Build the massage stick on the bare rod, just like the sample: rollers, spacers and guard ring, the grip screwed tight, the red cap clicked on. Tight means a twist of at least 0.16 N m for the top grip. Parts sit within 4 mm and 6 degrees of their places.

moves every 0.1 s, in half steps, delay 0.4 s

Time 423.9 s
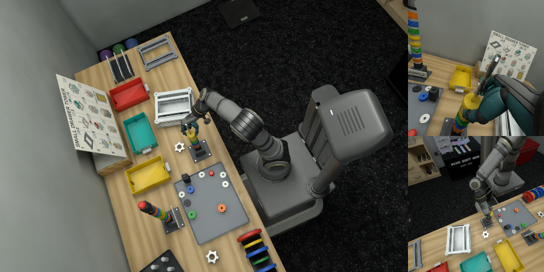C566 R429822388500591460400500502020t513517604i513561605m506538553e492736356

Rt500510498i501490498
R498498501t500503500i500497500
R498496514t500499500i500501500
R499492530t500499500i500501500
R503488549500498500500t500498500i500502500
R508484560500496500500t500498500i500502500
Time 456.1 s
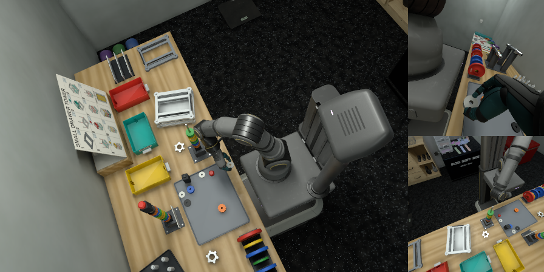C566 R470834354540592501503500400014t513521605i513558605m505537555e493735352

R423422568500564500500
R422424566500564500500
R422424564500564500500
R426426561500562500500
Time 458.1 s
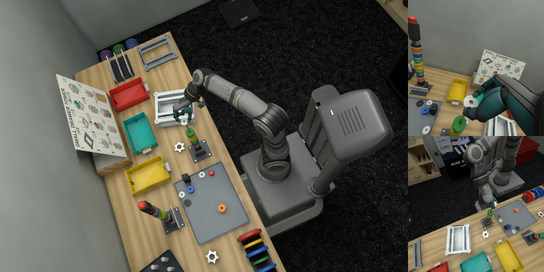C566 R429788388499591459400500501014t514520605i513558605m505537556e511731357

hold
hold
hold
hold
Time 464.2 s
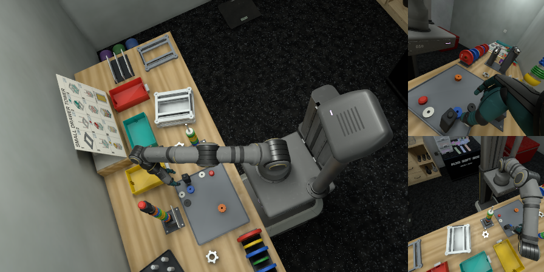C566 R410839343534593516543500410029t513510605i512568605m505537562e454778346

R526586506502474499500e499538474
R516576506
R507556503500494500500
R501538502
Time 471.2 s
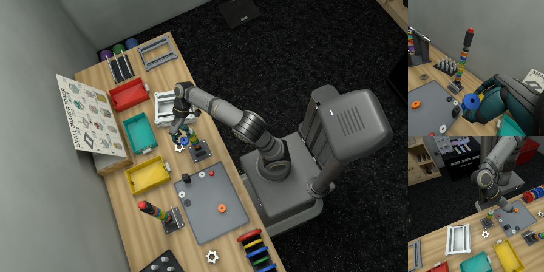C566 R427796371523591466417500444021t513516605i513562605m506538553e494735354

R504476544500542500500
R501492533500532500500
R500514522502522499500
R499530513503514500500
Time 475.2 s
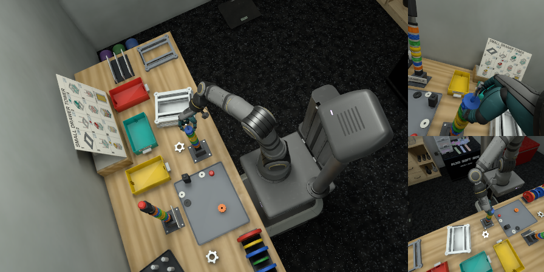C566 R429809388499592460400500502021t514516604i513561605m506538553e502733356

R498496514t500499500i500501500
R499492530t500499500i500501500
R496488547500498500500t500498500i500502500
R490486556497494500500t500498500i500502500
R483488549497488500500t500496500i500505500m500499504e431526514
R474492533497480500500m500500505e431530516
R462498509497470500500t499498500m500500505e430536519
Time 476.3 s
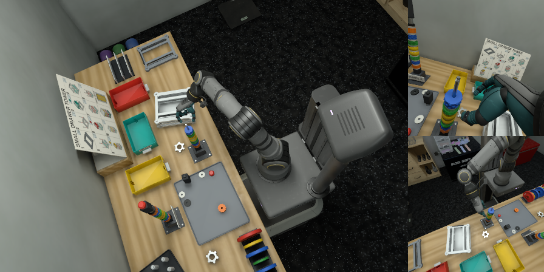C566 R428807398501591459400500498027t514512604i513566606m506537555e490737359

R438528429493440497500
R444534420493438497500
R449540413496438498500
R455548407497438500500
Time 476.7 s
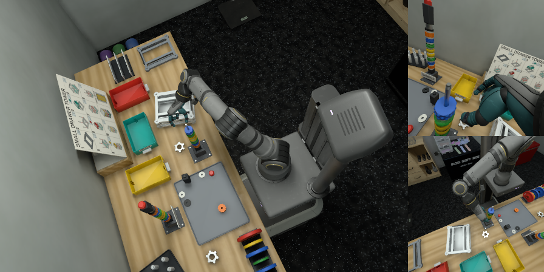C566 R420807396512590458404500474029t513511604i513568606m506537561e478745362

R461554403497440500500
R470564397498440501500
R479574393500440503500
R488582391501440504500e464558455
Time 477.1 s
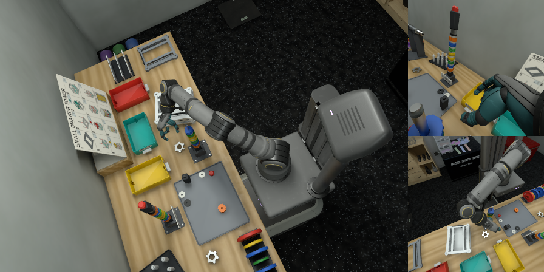C566 R409813382530588464422501437029t513511604i513568606m506537562e468755364

R497588395502442506500
R502594398502446506500
R507598402502450506500
R510604410502454506500
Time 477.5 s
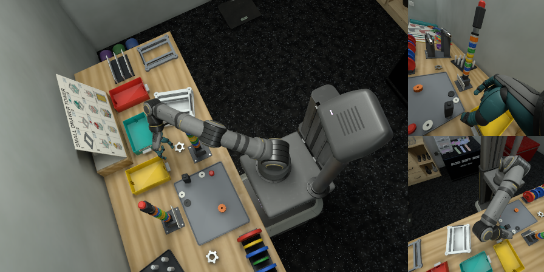C566 R404824366541588476449500414029t513511604i513568606m506537562e460765361

R514606415500458507500
R513610428499464506500
R512606443499472506500
R508596465501482504500
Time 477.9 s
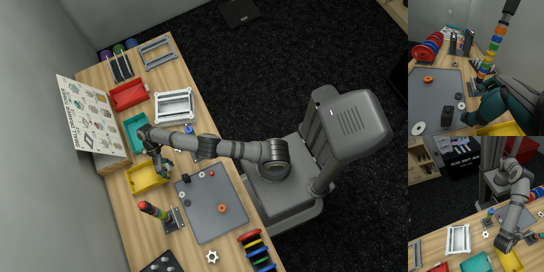C566 R403840349544589491480500402029t513511604i513568606m506537562e455775353

R503580481
R501558492
R500540497
hold
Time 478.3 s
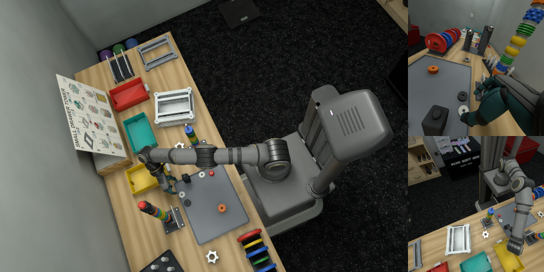C566 R405858336542591501502500400029t513511604i513568606m506537562e452786347

hold
hold
hold
hold
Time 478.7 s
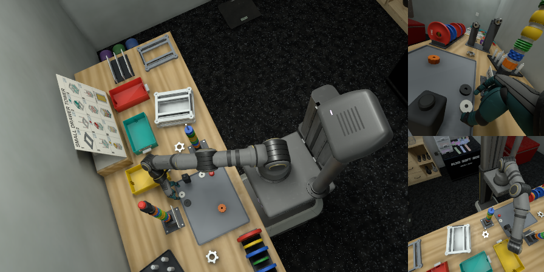C566 R406870334541591503506500400029t513511604i513568606m506537562e451794347

hold
R501500502
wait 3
R504506495t500503500i500497500
R509514492t500504500
R508524490t500508499i500493499m500500498
R505530494t500502500i500498500m499500500
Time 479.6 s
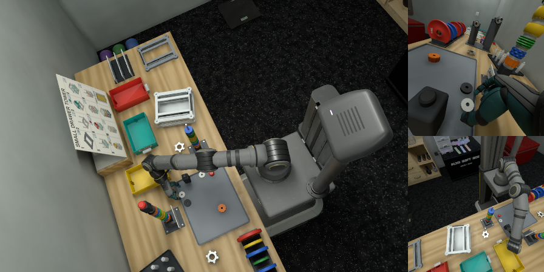C566 R406871334541591503506500400029t513511604i513568606m506537562e451794347

R502528496t500499500i500501500m500500501
R502522499
R500512500
hold
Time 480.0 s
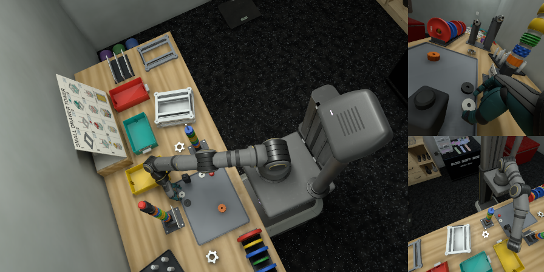C566 R407873332540591503506500400021t513516604i513563605m505537561e451795346

R500502500
hold
Ri499500500
hold
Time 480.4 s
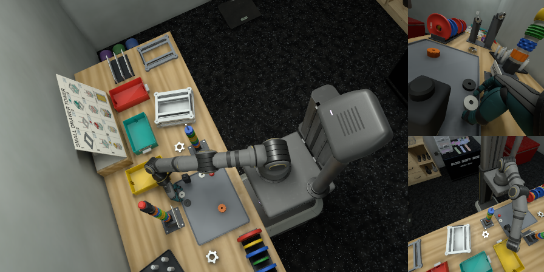C566 R407877332541591503506500400024t513514604i513565605m505537563e451798347

Rt500504500i500495500
hold
Rt500505500i500495500
Rt500504500i500494500
Rt500504500
Rt500504500i500494499
Ri500493499
Ri500494499m500500499
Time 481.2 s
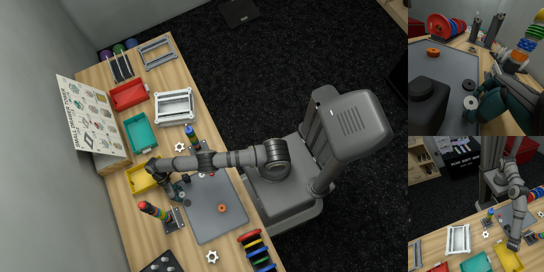C566 R407877332540591503506500400022t513516604i513564606m506537563e451798347

Rt500505499i501493499m500500497
hold
Rt500506499i501492499m500500497
Rm500500497
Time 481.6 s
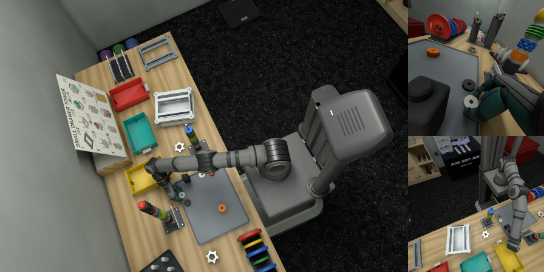C566 R407877332540591502506500400015t513520604i513560605m506537563e451798347

hold
Rt500507498i500492498m500500497
hold
hold
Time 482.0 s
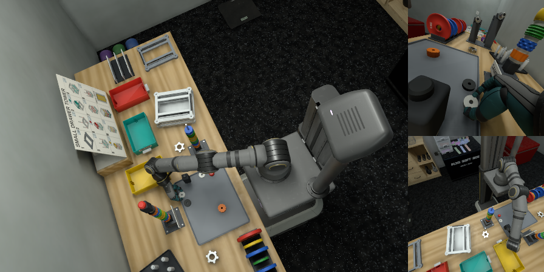C566 R407877332540591503506500400014t514521604i513558606m506537559e451798347

R501486502t500507499m500500498e498490490
R500466503
R502434503500504500500t500506499i501493499
R505408507500510500500t500504499i501495499m500500501
R511386512500522500500
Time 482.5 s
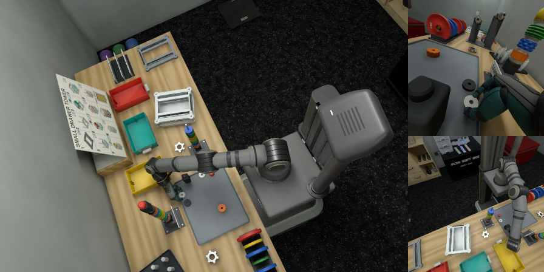C566 R407877332541591503506500400014t513521604i513558605m506537556e451798347

R516372520499532498500m500500502
R521366534499544498500t500506499e544368501
R524366544499550498500e554376504
R524370556500556500500t500507499i500494499
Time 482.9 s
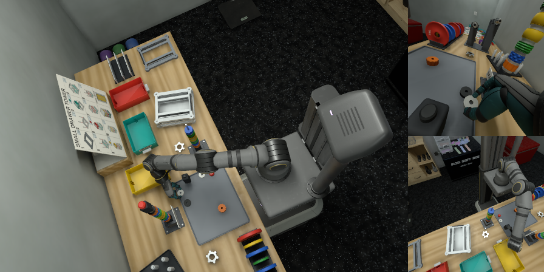C566 R407866333540592501503500400014t513521604i513558605m506537555e452789345

R525374563499560498500t501507499m500500499
R524380573500562497500t501508499i501493499
R522382580500562497500m500500498
R518386585500560497500i501492498
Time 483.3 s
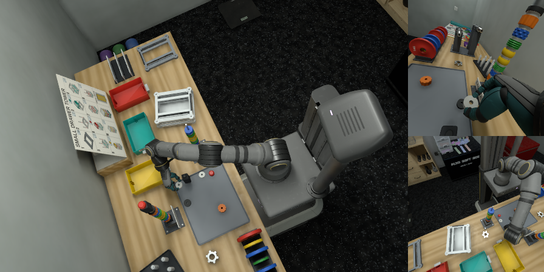C566 R410846337539592492481500402014t513521604i513558605m506537556e458767344

R517388588499560498500t500507498
R518392592500562500500
R520396596500562500500
R526400597500564500500
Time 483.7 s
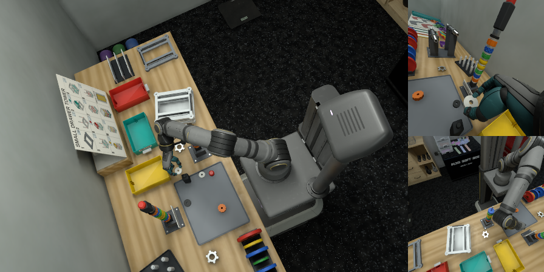C566 R415823350533592478444500417014t513521605i513558606m506537555e471750347

R530404596500564500500
R535410593500562500500
R539416585500560500500
R539430573500556500500t501506499i501494499
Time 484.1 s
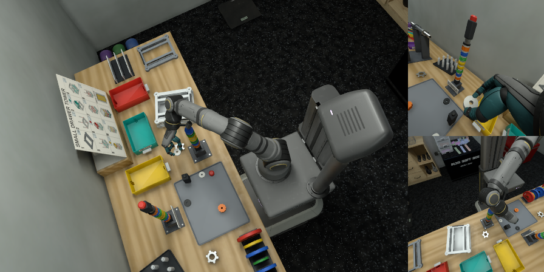C566 R418805365523591467418500443014t513521604i512557605m506537554e483740352

R537444560500550500500t501504499i501496499m500500501
R528466544499540498500m500500502
R522486531500528500500t500505499
R514512520502518499500
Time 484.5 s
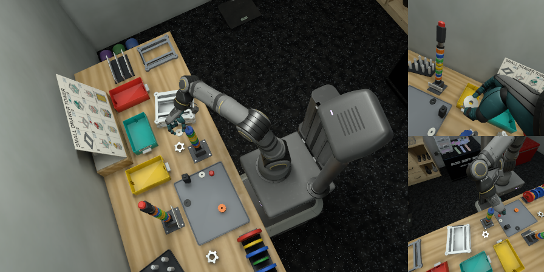C566 R424790380509591461403500476014t513521604i512557605m506537554e498734354

R508530511502510499500
R503536505502506499500
R501532502
R500520500
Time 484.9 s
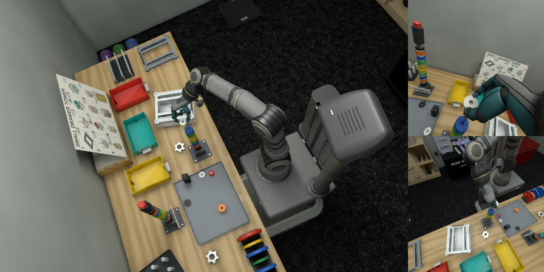C566 R429784388500591459400500499014t513520604i513558605m506537556e510732356

hold
hold
hold
hold
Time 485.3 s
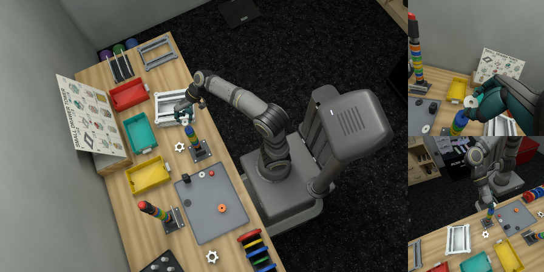C566 R430790389499591460400500502014t513520604i513558605m506537556e511732357

hold
R497500500
R496500498
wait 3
R497502500498500497500
R497504500498500494500
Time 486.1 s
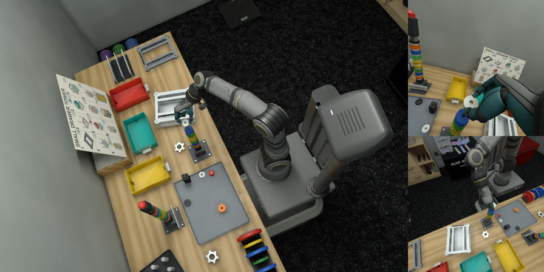C566 R430791389499592460400500502014t513520604i513558605m506537556e511732357

R497508500
R499510498
R499512498
R500512500
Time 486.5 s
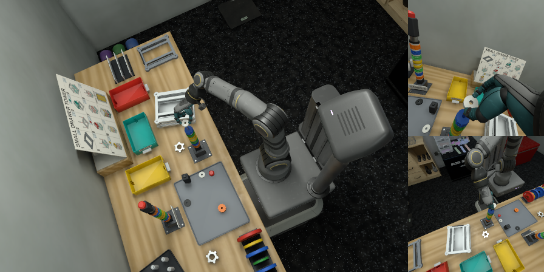C566 R429791388500591459400500502014t513520604i513558605m506537556e510732356

R498516501
R498522501
R497530500
R499538498
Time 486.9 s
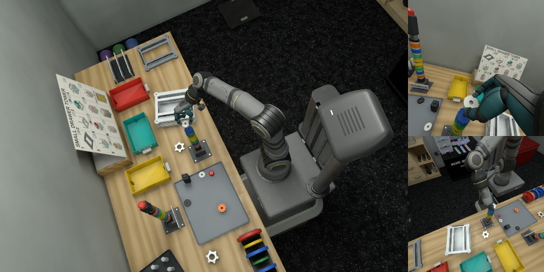C566 R429792388502591459400503502014t513520604i513558605m506537556e509732356

R499538498
R500532500
R500528500
R498526501
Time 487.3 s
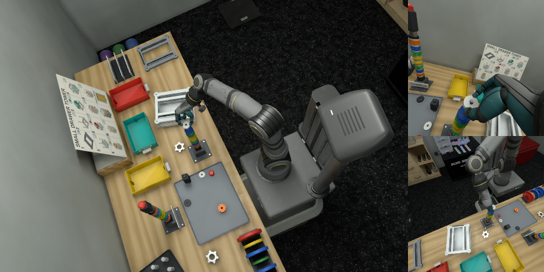C566 R429796388502591459400503502014t513520604i513558605m506537556e507732356

R497522500
R499518498
R499512498e488502494
hold
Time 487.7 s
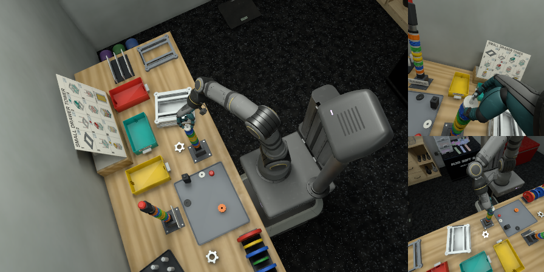C566 R429802388502591459400503502014t513520604i513558605m506537556e505732356

hold
R498502501
hold
hold
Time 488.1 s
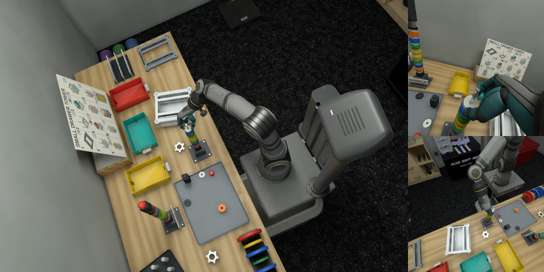C566 R429805388501591459400503502014t513520604i513558605m506537556e503733356

hold
R499498498t501504500i500497500m500500501
R498496501t500501500i500499500
R500496514t500499500i500501500m500500499
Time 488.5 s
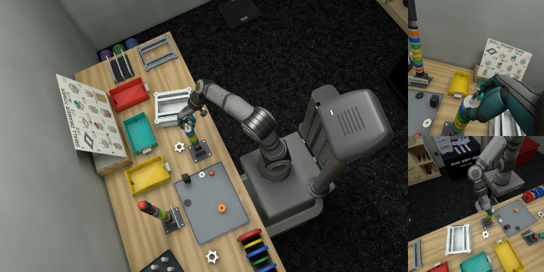C566 R429805388502591459400503502014t513520604i513558605m506537556e502733355

R500494532t500498500m500500499
R504492548497498500500t500498500i500502500
R511492558t500497500i500503500m500500501
R522498553494494499500t500491500i500509500m500500503
R533506538493492500500m500500505
R554522514488486501500
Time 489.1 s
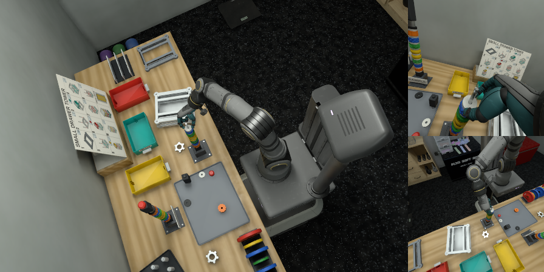C566 R429805390501591459400503502016t513519605i513559605m506537556e500733355

R569536491486482500500m500500503
R580552464483476500500
R580562440482472498500
R572566418483470497500m500500501
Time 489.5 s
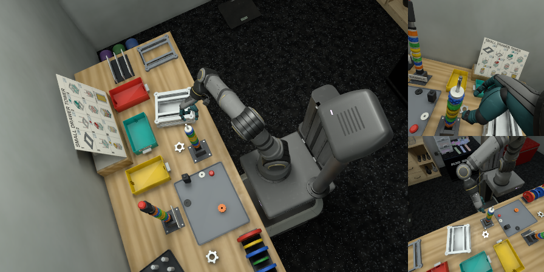C566 R432804398503590457400503500024t513514605i513565605m506537558e493736358

R561566402483468497500
R547566392486470498500
R534566384488470496500
R524566381488472496500
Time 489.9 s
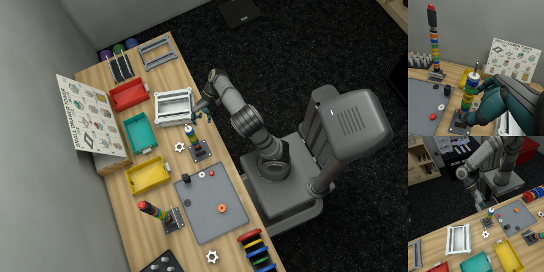C566 R446812394508586449401502487030t513510605i513568605m506537562e493736360

R518564378489472495500e474508479
R512564377489472495500e466514475
R506564376492474496500e459518473
R503564378492474496500
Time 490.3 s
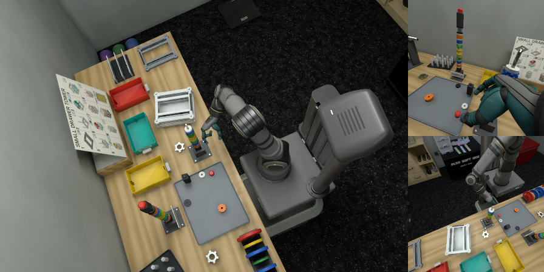C566 R454822379517582445404501471030t513510605i513568605m506537562e494736359

R500564378493474497500
R499566379493476497500
R497570380492476496500
R497576383492478496500
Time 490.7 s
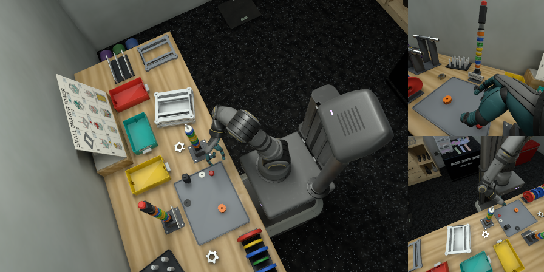C566 R457833358528577443410501456030t513510605i513568605m506537562e488738355

R494580390494480495500
R494582407495484496500
R493582427496486498500e441572461
R496580452
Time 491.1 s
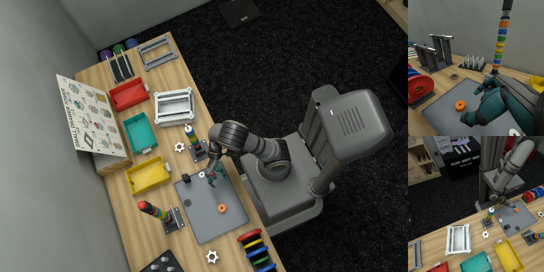C566 R457845335540574446419500441030t513510605i513568605m506537562e479743349

R496574473
R499558488
R498540497
hold
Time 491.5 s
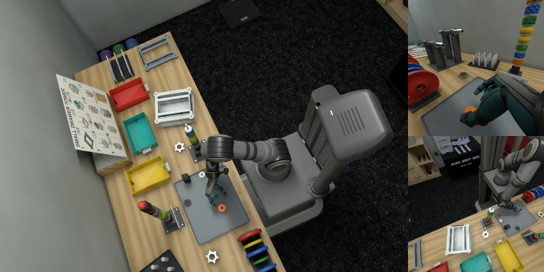C566 R456859319548571448426501432030t513510605i513568605m506537562e468754343

R498508501
hold
hold
hold
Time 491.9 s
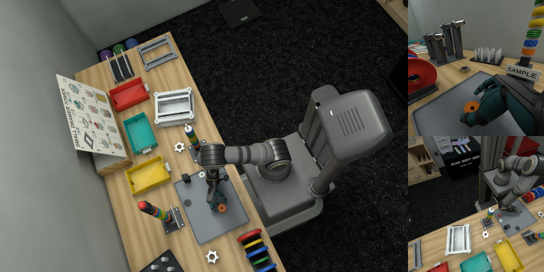C566 R456869315549570449428500431030t513510605i513568605m506537562e461764341

hold
hold
R501500502
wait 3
R496504498
R495510496
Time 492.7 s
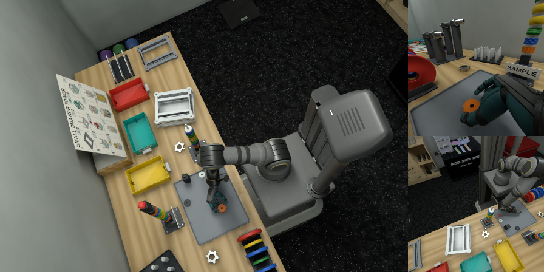C566 R456871315549571449427500431030t513510605i513568605m506537562e460765341

R495518496
R498524497
R499522498
R500518500
R498510501
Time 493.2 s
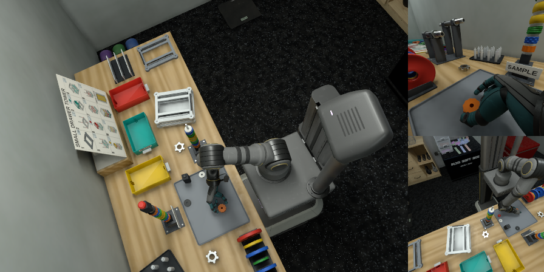C566 R456872315549571449427500431030t513510605i513568605m506537562e460765341

hold
hold
hold
Rt500505500i500495500
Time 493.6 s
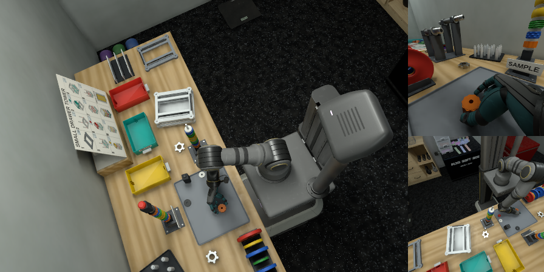C566 R456876315549571449427500431030t513510605i513568605m506537562e458769341

hold
Rt500505500i500495500
Rt500504500i500495500
Rt500504500i500495500
hold
Rt500508498i501492498m500500498
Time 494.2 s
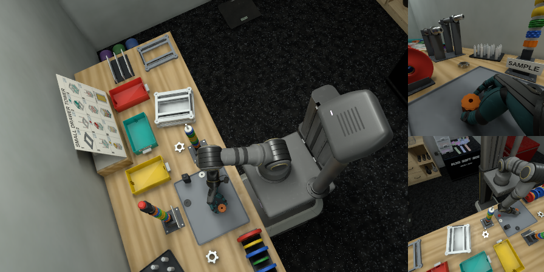C566 R455876315549571449427500431025t513513605i513565605m506537562e458769341

Rt500512497i501488497m500500497
hold
Rt501513498i502488498m500500497
Ri502488498
Rt501509499i501492499m500500497
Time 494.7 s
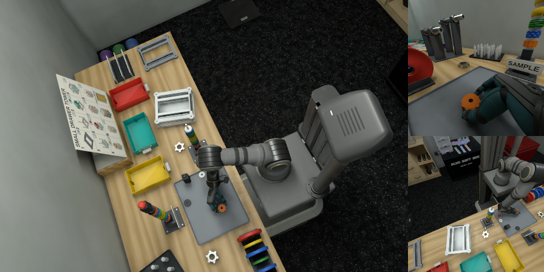C566 R455876315549571449427500431021t513515604i513562605m506537561e458769341

Rt500505499i500494499
Rm500500497
R500496500t501506499
R500484500i501494499m500500499
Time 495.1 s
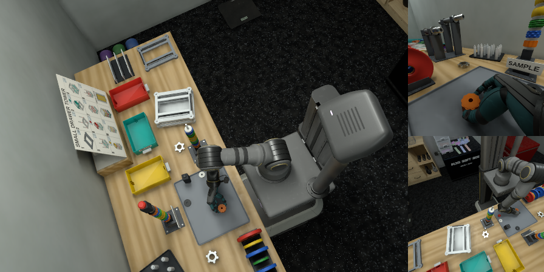C566 R456876315549571449427500431021t513516604i513561605m506537558e458769341

R500468500
R499442506
R498418514500502500500
R496398532500506500500
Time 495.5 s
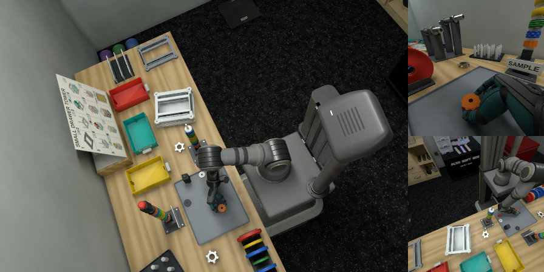C566 R456876315549571449427500431022t513515604i512562605m506537555e458769341

R493386546500510500500t501508499i501493499
R491382560499514498500t501510499i501491498m500501499e579412526
R486384568499514498500t501511499i501490498
R484386575499516498500t501512498i501489497m500501498
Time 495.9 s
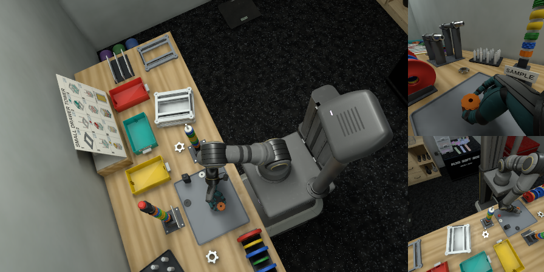C566 R455865316548571448427500432022t513515604i513562605m506537555e462761341

R482390579499516498500t501513498i501488498
R478392581499516498500
R475394583499516498500
R472396585500518500500
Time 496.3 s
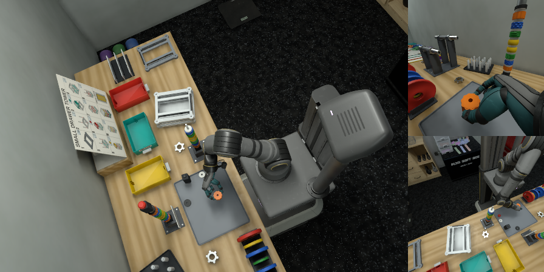C566 R454846326544571445422500438021t513515604i513561605m506538554e475746345

R470398587500518500500
R467400589500518500500
R464402588499520498500
R461406591499522498500
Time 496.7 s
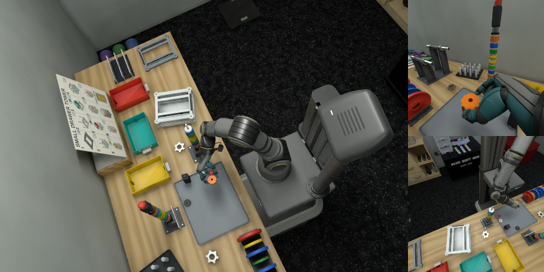C566 R450827340538571441416500446021t513516605i513561606m506538553e490737351

R461408591500524500500
R457410593500528500500
R457414593500530500500
R457416593500534500500
